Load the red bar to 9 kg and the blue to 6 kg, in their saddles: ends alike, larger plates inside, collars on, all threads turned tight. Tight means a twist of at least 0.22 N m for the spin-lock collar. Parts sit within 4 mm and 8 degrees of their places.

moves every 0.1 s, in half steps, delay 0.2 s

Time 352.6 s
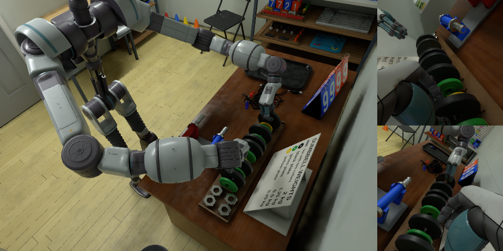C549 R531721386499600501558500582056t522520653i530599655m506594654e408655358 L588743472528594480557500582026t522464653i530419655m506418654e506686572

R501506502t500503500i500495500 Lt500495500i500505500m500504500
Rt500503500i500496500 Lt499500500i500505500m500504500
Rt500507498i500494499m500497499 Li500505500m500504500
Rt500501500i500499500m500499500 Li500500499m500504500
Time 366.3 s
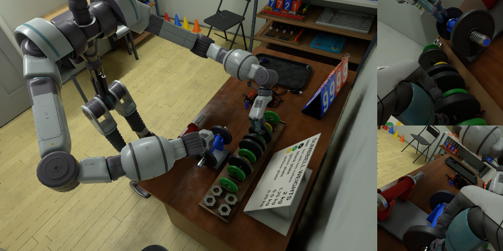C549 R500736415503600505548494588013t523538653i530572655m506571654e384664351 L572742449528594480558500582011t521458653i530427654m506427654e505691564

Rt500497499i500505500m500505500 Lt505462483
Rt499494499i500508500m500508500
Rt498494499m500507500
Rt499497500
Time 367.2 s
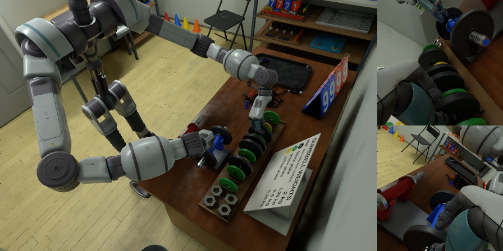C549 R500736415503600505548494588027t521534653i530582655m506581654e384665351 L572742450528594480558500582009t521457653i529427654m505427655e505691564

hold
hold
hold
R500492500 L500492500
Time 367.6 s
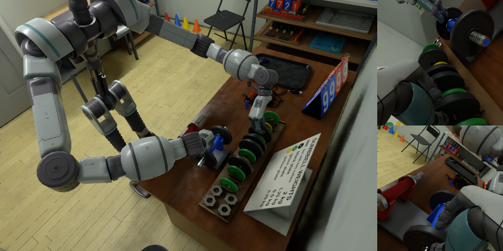C549 R500736415503600505548494588027t521534653i530582655m506582654e384665351 L572742450528594480558500582009t521457653i529427654m505427655e505691564

R500478500 L500480500
R499460498t500497501i500504500m500504501 L502460499
R500442500 L499438498
R515432495500502500500i500503500m500503500 L487422509t504462483m501515492
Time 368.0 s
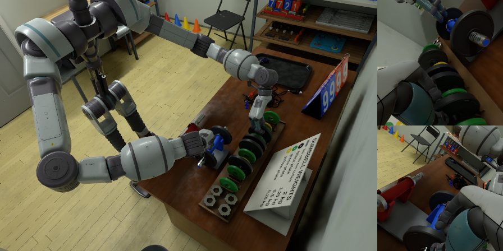C549 R500735415503600505548494588027t521534653i530582655m506582654e384664350 L572742450528594480558500582009t522457653i529427654m506427655e505691565

R545434487498504501500e539466503 L465414528
R576454478497506504500e565472515 L442430549
R599482474497508504500e581486529 L427458565
R608508471497508504500e588498539 L416490573
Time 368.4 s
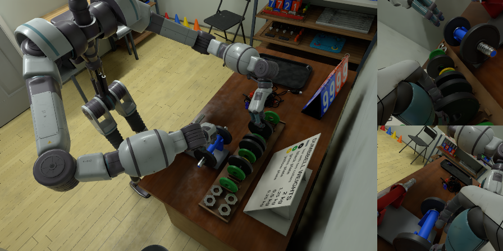C549 R504722413503600505549494587034t521531654i530585655m506585654e387658349 L569729451528594480558500582009t522457653i528427654m506428655e506688569

R610518466496510502500e589502545 L413502576500498500500e462486608
R606518466494510501500e587502551 L412504575t502462483e459480607
R596520468494508501500e583502555 L412508575e457474604
R578520477e570500548 L409516574499500503500e455468598
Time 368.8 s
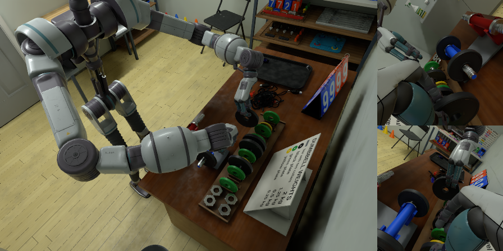C549 R526721407500600503554497584034t521531654i530585655m506585654e405657357 L554725465529594481557499582009t522457653i528427654m506428654e500685590

R555514484 L412518575e457460597
R530508489496502497500 L414518574e457450593
L411518573e458440587
L414518569e462432581
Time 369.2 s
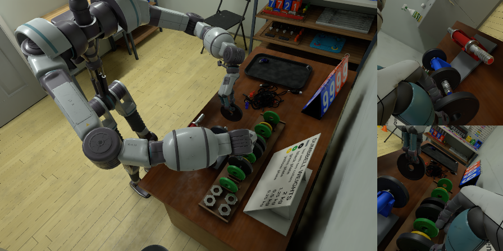C549 R542725402499600501557499582034t521531654i530585655m506585654e420657367 L536729480529594481556500583009t522457653i528427654m506428654e491679611

L420518564e470426571
L439514552e479432553
L460506536e488448535
L477502520e495470516
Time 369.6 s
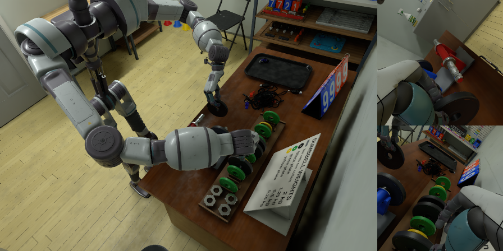C549 R543725402500600500558500582034t521531654i530585655m506585654e421657367 L517735496529594481556500583009t522457653i528427654m506428654e481663631

Lt501463483e500486504
hold
hold
hold
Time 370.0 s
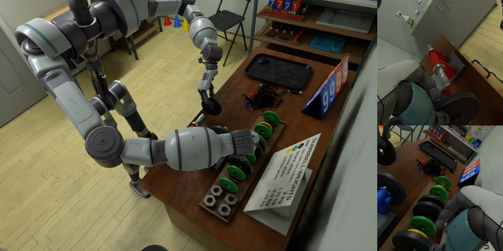C549 R544725401500600500558500582034t521531654i530585655m506585654e421657367 L513736499529594481557500582009t522457653i528427654m506428654e481659633

hold
hold
hold
hold
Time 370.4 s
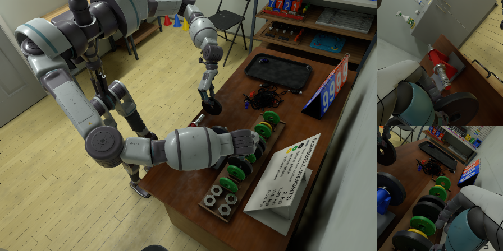C549 R544725401500600500558500582034t521531654i530585655m506585654e421657367 L513736499528594481557500582009t522457653i528427654m506428654e481659633

R494504505 L488496495
R487510511 L478500486500504500500
R479524517 L466502472502510499500
R477532516500502500500 L461500461501512497500
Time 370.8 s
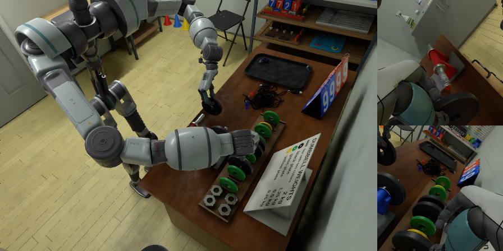C549 R544726402500600500558500582034t521531654i530585655m506585654e421657367 L512737499528594481557500582009t522457653i528427654m506428654e481660633

R484538512 L460496455501508497500t500463483m501515492
R491538504 L464494455
R498534501 L473492464
R500532500 L481492476
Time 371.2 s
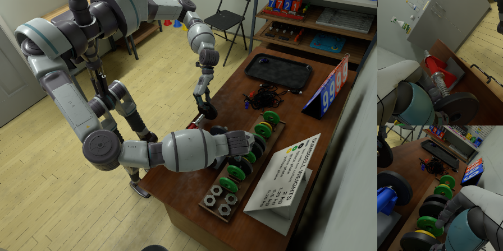C549 R540732405500600500558500581034t521531654i530585655m506585654e418661366 L505739492528594480562499578009t522457653i528427654m506428654e481669628

R499528503 L486492485498500501500
R498522501t500504500i500498500m500499500 L487492487
Rt500507500i500495500m500495500 L487492487496500504500
R499502498t500507500i500495500 L488492484492500506500
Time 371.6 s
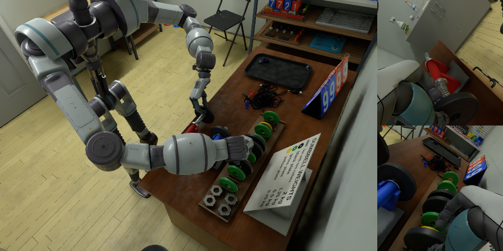C549 R540739405500600500558500581034t521531654i530585655m506585654e418665368 L501739486528594480562499578009t521457653i528427654m505428654e481675624

Rt500506500i500495500m500495500 L486494480491500504500
Rt500505500i500495500m500495500 L482492478493500504500
Rt500505500i500495500m500495500 L476492469496500502500
Rt500501499i500494500m500495500 L473492464
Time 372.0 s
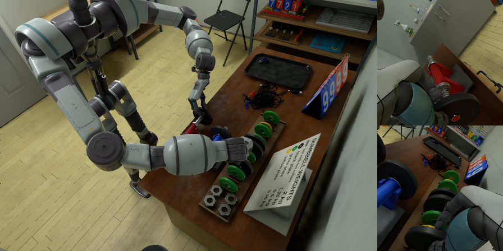C549 R540740405500600500558500581021t521538654i530580655m506580654e418665369 L499738482525594476562504578009t521457653i528427654m505428655e480678623

Ri500494500m500495500 L472492462501500497500
Ri500497500m500495500 L473492464
Ri500500499m500495500 L478492469502500499500
Rt501509498i500494498m500498499 L481492476504500498500
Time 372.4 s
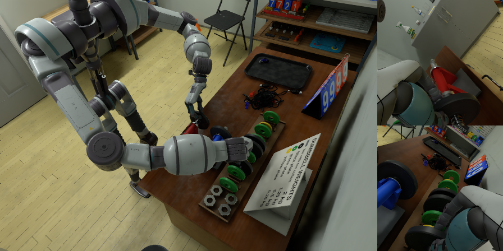C549 R540740405500600500558500581014t521539653i530573655m506574655e418665369 L493739474525594475562504578009t521457653i528427654m505428655e480687616

Rt503523493i500485495m501494497 L487492482503500496500
Rt504536485i499477490m501490494 L491500487504500496500t500472489i501517493m501512494
Rt505538483i499475489m501488494 L494500492t499490497i500506498m500504498
Ri499475489 Lt500500499i500499500m500499500
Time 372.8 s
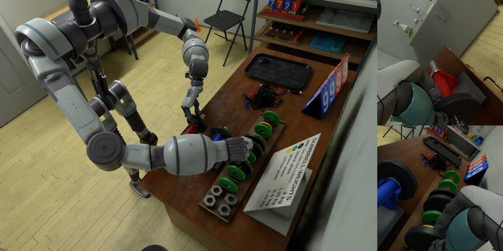C549 R540740405500600500558500581011t521540653i530572654m506572655e418665369 L490739470526594477562502578009t521457653i528427654m505428655e481690612

Rt505537484 Lt500500499i499499500
Lt500500499i500499500m500499500
Rm501487494 Li500499500m500499500
Lt500502500i500497500m500497500
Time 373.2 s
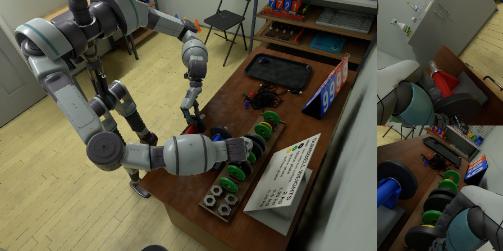C549 R539740405500600500558500581009t521542653i529571654m506572654e418665369 L490739469527594478562500579013t521460653i529426654m505426655e481692610

Lt500506500i500492500m500493500
Lt500508500i500492500
Lt500504501i501495501m500495500
Li501499501
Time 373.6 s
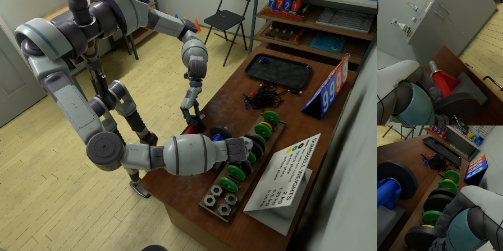C549 R539740405500600500558500581009t521542653i529571654m507572654e418665369 L490739469527594478562500579019t521462653i529422654m505423655e481692610

Lt501499500i501501500
L500498500
hold
R500496500
R500486500
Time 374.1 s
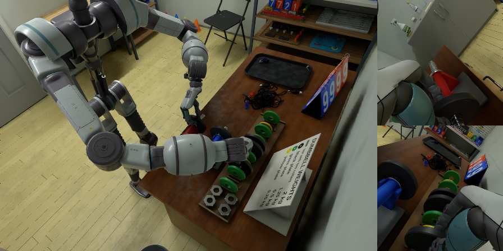C549 R539740405500600500558500581009t521542653i529571654m507572654e418665369 L490739469527594478562500579027t521466653i530418654m505418655e481692610

R500474500e500480491 L500498500
R501452502 L500486500
R501428502 L498474501i500501500m500501499
R496404502 L496458502t500497500m500502500
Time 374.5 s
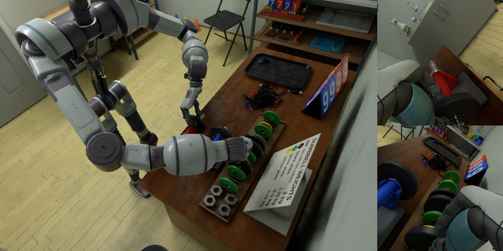C549 R540737405500600500558500581010t521542653i529571654m507572654e417663367 L490738469527594478562500579027t522466653i530418654m505418655e482691610

R492396502e494452479 L500446500t500499500m500501500
R485386501e488446470 L517432489501500502500
R473390500e479446466 L537430475m500499500
R455400500501498502500t506537484e463454460 L560448459504500504500
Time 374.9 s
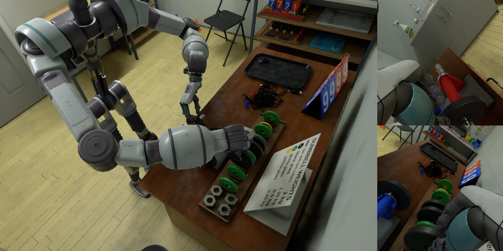C549 R538718405500600500558500581010t521542653i529571654m507572654e415654363 L491726468527594478562500579025t522464653i530419654m505419655e485688609

R438408497e449458456 L578466446504498504500
R417428499e430468452 L589486441504498504500
R400454500e415480450 L589498441504498504500
R391478500e408490454 L589502441504498504500
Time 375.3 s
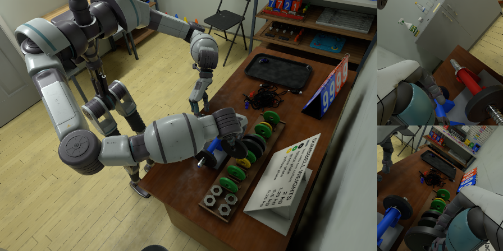C549 R529702405500600500558500582010t521542653i529571655m507572654e409647356 L504719460524595481561501579025t522465653i530419654m505418655e492689598

R390498499e404498460 L587508441504498504500
R393514499501498502500e405504466 L591510440504498504500
R395526500e406508473 L591514440504496504500
R397536499e409512478 L590516442504496503500
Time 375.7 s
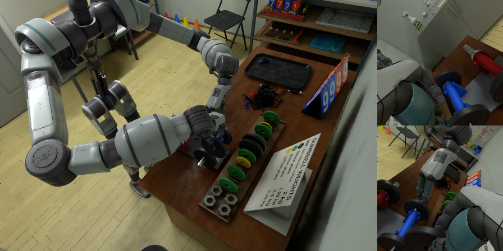C549 R507700404500600500558500582010t521542653i529571655m507572654e390645347 L523720447520597484561501579025t522465653i530419654m505418655e499692581

R399540499e409512483 L590516442505498502500
R402544499502498499500e411512486 L588516443505498502500
R404548500e415510491 L587516441504496503500
R406552500501498502500e417508494 L581516447504496503500
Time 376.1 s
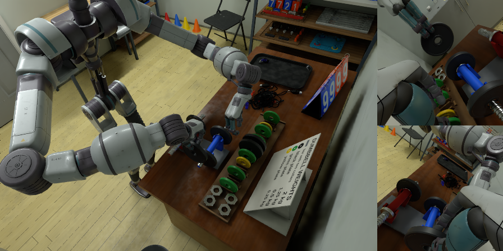C549 R486709404500600500557500582010t521542653i529571655m507572654e371647342 L542723435516598488560500580025t522465653i530419654m505418655e505691562

R409554500e420508497 L573514453
R410554502e421506499 L553510467
R411558501e425508501 L531510482
R420552501e431504505 L514502493
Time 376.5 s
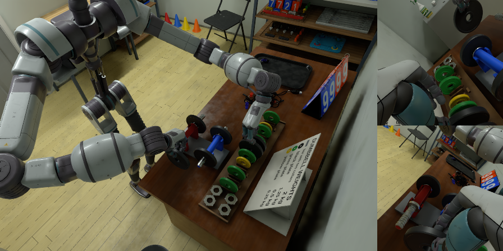C549 R467721404500600500556500583010t521542653i529571655m507572654e353650340 L558726424513599490558501581025t522465653i530419654m505418655e509687543

R431544501500498500500e443502506
R450532502e460500504
R468522503e477502503
R487502502e489498501 L501500502500500500500
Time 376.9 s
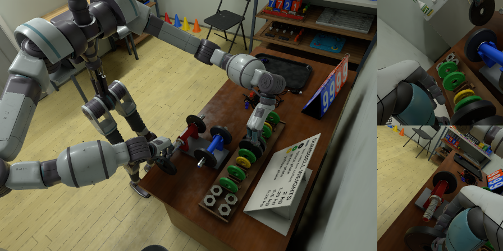C549 R451733404500600500556500583010t521542653i529571655m507572654e338651341 L560726423515598490558500581025t522465653i530419654m505418655e510685538

R497492499e497496499
Re502496499
hold
R501490502
